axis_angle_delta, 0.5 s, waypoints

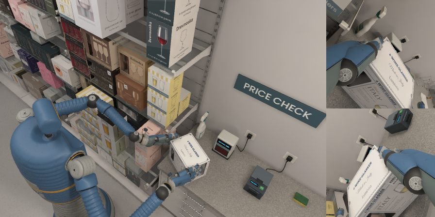R 536 -676 257, 74 64 -18, 55 -74 -38, 45, tips 92 165 118, 47 228 155, 8 244 163, -30 230 156. L 581 -592 256, -3 -98 -18, -92 -5 38, 46, tips 92 -165 118, 47 -229 154, 8 -245 162, -31 -231 155. Camera -297 -1078 1735, 57 40 -72, 62 -78 6

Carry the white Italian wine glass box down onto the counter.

right position: 1.0 0.9 -2.2; rotation: 0.41 -0.19 0.89 4.8; gripper: 3.0; thumb: 0.0 0.0 0.0; index: 0.1 -0.3 0.3; middle: 0.0 -1.1 1.1; ring: 0.0 -0.2 0.4
left position: -0.5 -1.3 -2.1; rotation: -0.42 0.19 -0.89 5.1; gripper: 3.1; thumb: 0.0 0.0 0.1; index: 0.0 0.4 0.4; middle: 0.2 1.2 1.3; ring: 0.0 0.3 0.4
